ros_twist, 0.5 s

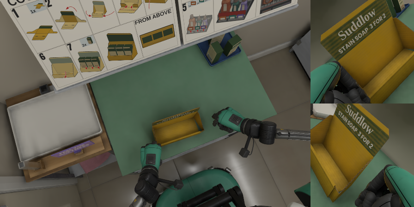R 404 -136 77, 12 20 -97, 88 44 20, 0, tips 22 45 81, 17 50 125, 6 44 75, -10 40 66, -23 39 60. L 406 118 75, 14 -21 -97, -89 40 -22, 0, tips 21 -44 80, 17 -47 124, 6 -44 74, -10 -40 66, -23 -39 60. Base. Camera 327 168 1134, 24 -11 -97, -42 -91 0

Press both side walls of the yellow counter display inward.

right_twist: {linear: {x: 0.012, y: 0.069, z: -0.012}, angular: {x: 0.07, y: -0.29, z: -0.53}}
right_gripper: {position: 0.000}
right_thumb: {thumb_x: 0.000, thumb_y: 0.000, thumb_z: 0.000}
right_index: {index_x: 0.002, index_y: -0.009, index_z: -0.003}
right_middle: {middle_x: 0.000, middle_y: 0.000, middle_z: 0.000}
right_ring: {ring_x: 0.000, ring_y: 0.000, ring_z: 0.000}
right_little: {little_x: 0.000, little_y: 0.000, little_z: 0.000}
left_twist: {linear: {x: 0.055, y: -0.039, z: -0.028}, angular: {x: -0.13, y: -0.38, z: 0.39}}
left_gripper: {position: 0.000}
left_thumb: {thumb_x: 0.000, thumb_y: 0.000, thumb_z: 0.000}
left_index: {index_x: 0.000, index_y: 0.000, index_z: 0.000}
left_middle: {middle_x: 0.000, middle_y: 0.000, middle_z: 0.000}
left_ring: {ring_x: 0.000, ring_y: 0.000, ring_z: 0.000}
left_little: {little_x: 0.000, little_y: 0.000, little_z: 0.000}
cmd_vel: {linear: {x: 0.000, y: 0.000}, angular: {z: 0.000}}
